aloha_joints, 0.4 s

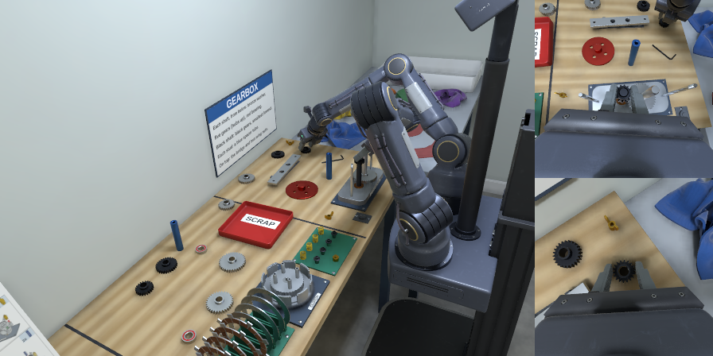R joints 10 44 17 85 -77 44 -102, 648 -278 26, 49 -27 -83, -49 -87 0, 42. L joints -29 28 45 121 -74 65 -76, 335 -67 149, 65 -10 -75, -16 -99 0, 24. Torso joints 455. Base. Camera -96 1165 860, 47 -71 -52, -86 -51 -9
[-0.501, 0.484, 0.785, 2.117, -1.300, 1.136, -1.320, 0.22, 0.178, 0.764, 0.292, 1.484, -1.352, 0.775, -1.772, 0.38, 0.455, 0.000, 0.000, 0.000]

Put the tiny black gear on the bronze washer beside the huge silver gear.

[-0.554, 0.642, 0.675, 2.216, -1.522, 1.091, -1.062, 0.01, 0.178, 0.764, 0.292, 1.484, -1.352, 0.774, -1.771, 0.38, 0.455, 0.000, 0.000, 0.000]
